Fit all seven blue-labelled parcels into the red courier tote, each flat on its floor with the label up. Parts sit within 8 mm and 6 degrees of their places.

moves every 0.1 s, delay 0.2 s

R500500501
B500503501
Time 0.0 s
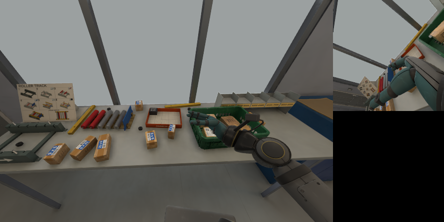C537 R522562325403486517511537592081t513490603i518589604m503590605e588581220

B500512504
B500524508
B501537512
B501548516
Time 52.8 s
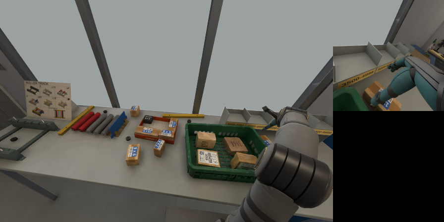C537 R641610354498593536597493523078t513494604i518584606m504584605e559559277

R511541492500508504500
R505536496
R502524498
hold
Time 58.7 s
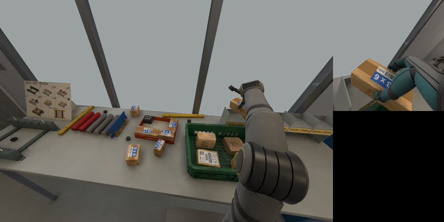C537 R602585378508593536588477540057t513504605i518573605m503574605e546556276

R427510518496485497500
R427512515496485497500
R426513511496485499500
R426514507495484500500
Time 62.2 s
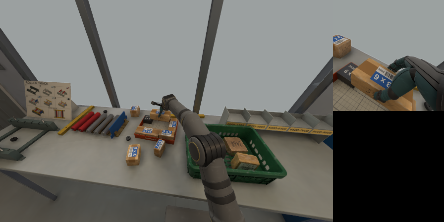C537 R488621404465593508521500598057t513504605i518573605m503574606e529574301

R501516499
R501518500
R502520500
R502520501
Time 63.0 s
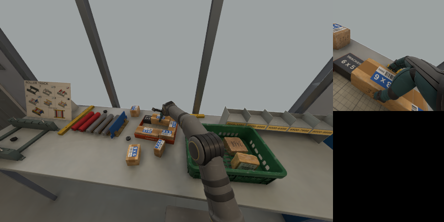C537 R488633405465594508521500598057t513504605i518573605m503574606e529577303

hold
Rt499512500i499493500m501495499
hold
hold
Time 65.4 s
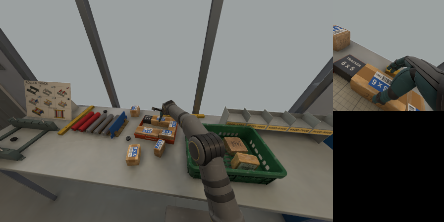C537 R488627404467594510520497598072t512497604i518582605m504582605e528573300

R485481476516496488500t500486493i500514492m500514493
R486482477513495490500t498491495
R488484480510496492500t500496497
R492489487
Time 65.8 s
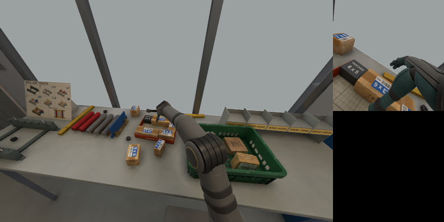C537 R484621399477595523516481597081t513482599i518597599m503598600e524567292

Rt501499499
hold
hold
hold
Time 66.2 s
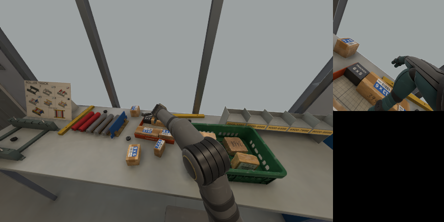C537 R481617394482594530511471595081t513478596i518601596m503602598e521564285

B497501500
B487504500
B473508499
R500498497 B459512499
B449516499
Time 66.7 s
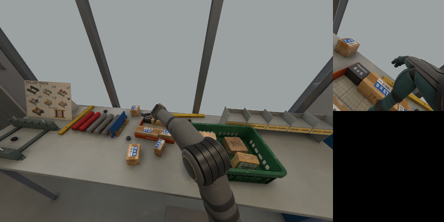C537 R480617392482594530511472595081t513477596i518601596m503602598e519564281

B442518499
B438519499
B438518499
B443517499
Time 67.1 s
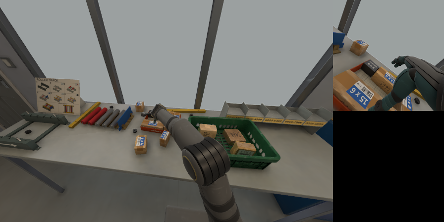C537 R484619390482594530511471595081t513477596i518601596m503602598e523566278

B452515499
B463512499
B476507499
B489503500
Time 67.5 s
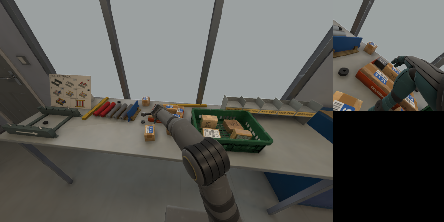C536 R481613392482594530511471595081t513477596i518601596m503602598e522560284

hold
hold
hold
hold
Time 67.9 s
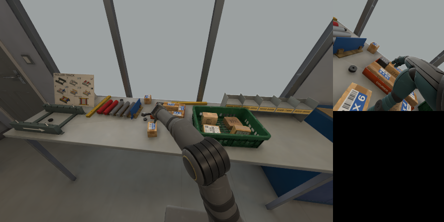C536 R485613395483594531512471595081t513477596i518601596m503602598e525560287

hold
R500500499
R495504492500497500500
R489508485500494500500
R484512477497490503500
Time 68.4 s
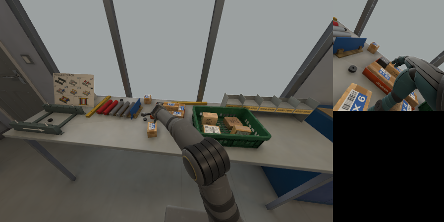C537 R485612400483594531513471595081t513477596i518601596m503602598e524559291

R482515474494489506500
R486516478493490507500
R491516484494493506500
R495512491
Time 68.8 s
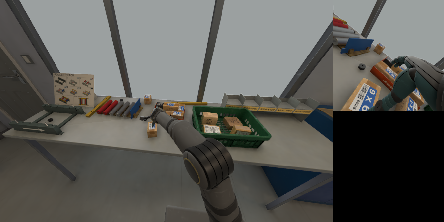C536 R480617388477594525503475597081t513477596i518601596m503602598e527557284

hold
hold
hold
hold
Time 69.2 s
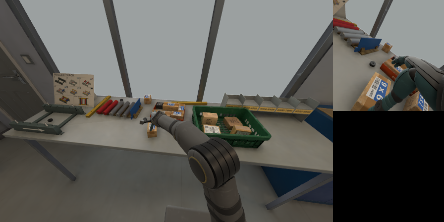C537 R477620390472594521501479598081t513477596i518601596m503602598e527557289

R501507500t500502502i500498502m500497502
R501514500t500503502i500501500m500499500
R501520500t500505502i500498501m500498500
R501521500t500503501i500497502m500498501
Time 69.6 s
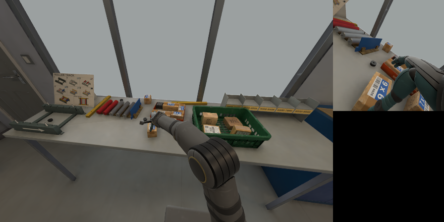C536 R477622384472594520500479598081t513479597i518601597m503600599e527557284

R501521500i500497502m500499501
R501520500t500503502i500496502m500499501
R501520500t500499500i500499500m500499501
R502518500t500500501i500498501
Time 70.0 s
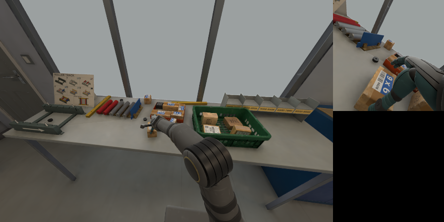C537 R477628390472594521501479598081t513482599i518598599m503599599e524558290

R501512500t500497499i500501500
Rt500501500
Rt500499500
Rt500502501i500497502m500498502
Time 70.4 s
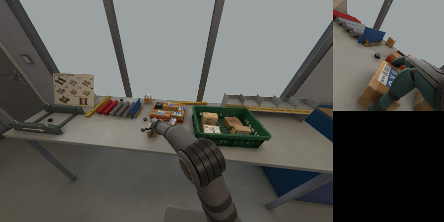C537 R477633390472594521501479598081t513481599i518598599m503598600e521560291

Rt500504502i500494503m500496503
Ri500496503m500495503
Rt500499500i500499500m500495503
Ri500500499m500495502
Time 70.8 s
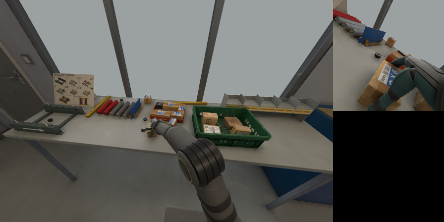C536 R477634384472594520500479598081t513483600i518596601m503595603e522560286

Rt500501500i500492503m500499500
Rt500507502i500491503
Rt500512504i499490504m500499500
Rt500506502i499494502
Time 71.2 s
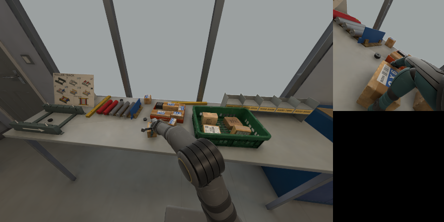C536 R477633385472594521500478598081t513482600i518595602m503593604e522560286

hold
Rm500499500
Rt500502501i499494502
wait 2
R501494500
R501484500
R504469500499501499500
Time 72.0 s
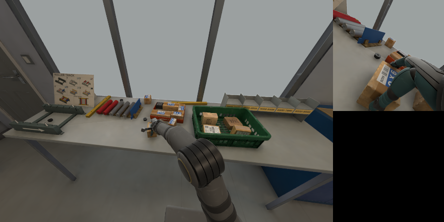C536 R477633385472594521500478598081t513486601i518594602m503592604e522560285

R510455500499504499500
R523448500499510499500t500504501m500498501
R537448499499517499500
R548450499499522500500t500506501i500496501m500497500
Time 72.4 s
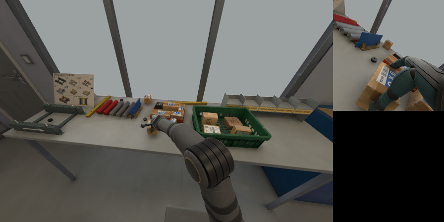C537 R479623390473594521503479598081t513486601i517591603m503592604e525558289

R553452499500525500500
R555458500500525500500
R555464502500526500500
R555473503500526500500
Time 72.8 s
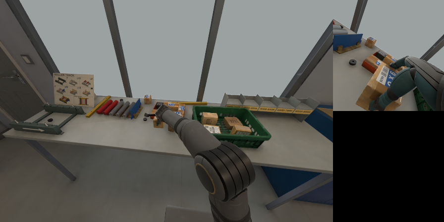C537 R495606390480594527528480594081t513487601i517591603m503592604e530552281

R554479504500526500500
R554483503500525500500
R555483503500525500500t499505501m500496501
R555483501500525500500
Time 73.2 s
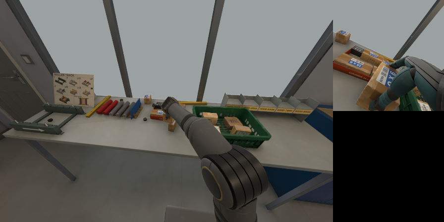C537 R513599391488594531553480582081t513487601i518591603m503592603e532551279

R554482499500524501500
R545485498500520501500
R536488498500516501500
R522492499500510500500
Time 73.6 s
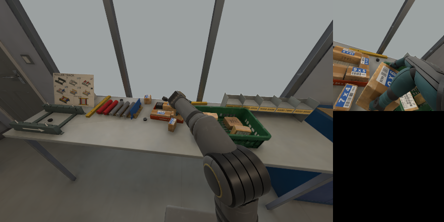C537 R528594391495594533571480568081t513487601i517591603m503591604e532551280

hold
R504498500
hold
hold
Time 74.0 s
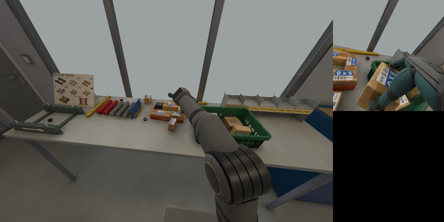C537 R535592390498594533578480559081t513487601i517591603m503591604e533551280

hold
hold
hold
R500500500
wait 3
R501499500
Rt498505501i500497501
hold
B502504500
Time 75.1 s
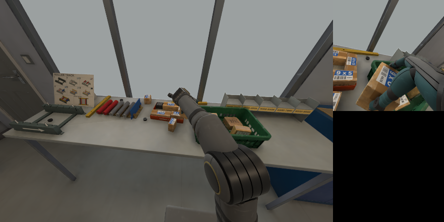C537 R535592391498594533578480559081t513487601i517591603m503591604e533551280

B506511500
B511521500
B515529500
B518537500
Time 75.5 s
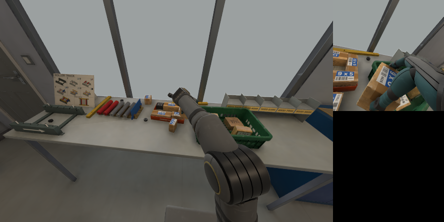C536 R534592391498594534578480559081t512487601i518591603m503592604e532551281

B522544500
B525551500
B528556500
Rt501505501 B530560500
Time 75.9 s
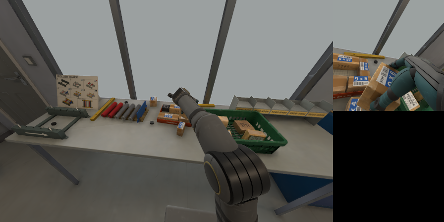C537 R528596390498594534578480560081t512487601i518591603m503592604e527555280

B533563500
B534566500
B534567500
B533566500
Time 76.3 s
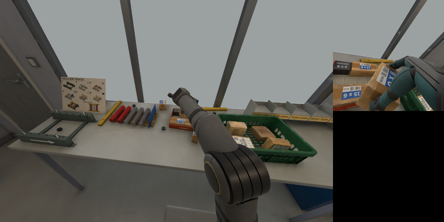C537 R529597387498594534577480560081t513487601i518591603m503592604e532556275

B532565500
B531562500
B530559500
B527553500
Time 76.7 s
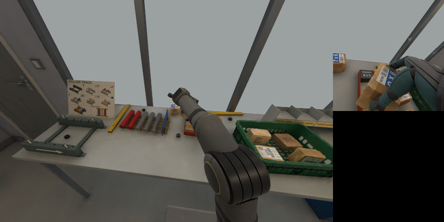C536 R526593389498594533578480560081t513487601i518591603m503592604e525552278

B524548500
B521541500
B517534500
B513525500
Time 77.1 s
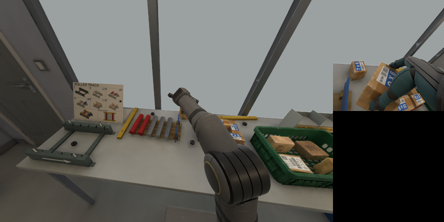C537 R530596389498594533577480561081t513487601i518591603m503592604e531555279

B508516500
B504508500
hold
hold
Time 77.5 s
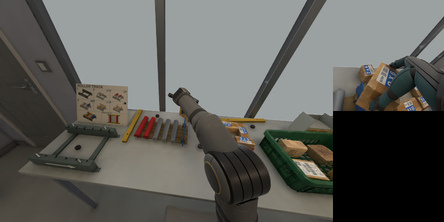C537 R533597387498594533578480560081t513487601i518591603m503592604e533556276

Rt498505501
hold
hold
hold
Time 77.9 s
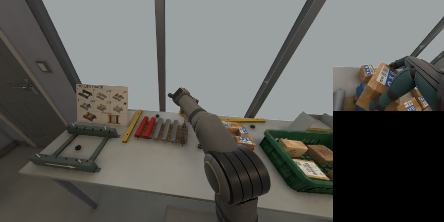C537 R533597386498594533578480560081t512487601i518591603m503592604e532556276

R511501498500504500500
R523504495500509500500
R540508492499516501500
R551510490499521501500
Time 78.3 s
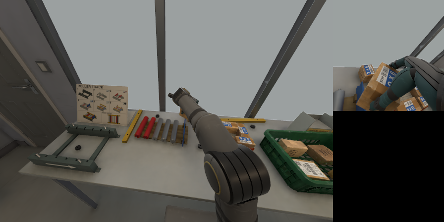C537 R534597386499594533578480559081t512487601i518591603m503592604e532556276

R559513488499524501500t500505501
R561515488500525500500
R561517488500526499500
R560518489500526499500
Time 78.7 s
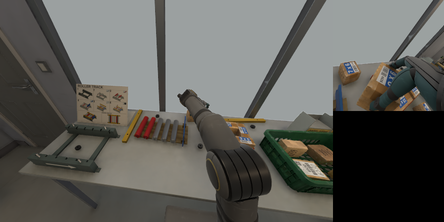C537 R552602383506595532591482537081t512487601i518591603m503592604e534556277

R559518490499526499500
R558517491499526499500
R558516493500526499500
R557516494500526498500
